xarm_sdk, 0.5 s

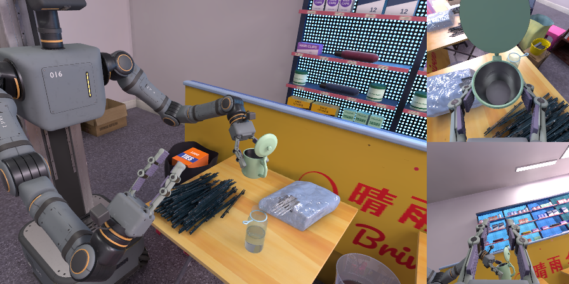R 674 -92 391, 15 70 69, 97 5 -26, 34. L 653 316 215, 70 -36 -61, -45 -89 0, 76. Camera 1024 -418 678, -54 72 -44, 79 62 5
right.set_servo_cartesian([673.9, -92.1, 390.6, -20.4, -42.3, -73.2])
right.set_gripper_position(276)
left.set_servo_cartesian([652.8, 315.6, 214.6, 179.7, -52.1, -26.8])
left.set_gripper_position(606)

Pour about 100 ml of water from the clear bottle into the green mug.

right.set_servo_cartesian([673.9, -91.9, 390.7, -20.4, -42.2, -73.2])
left.set_servo_cartesian([634.4, 433.0, 153.7, 179.8, -52.0, 1.0])
left.set_gripper_position(510)
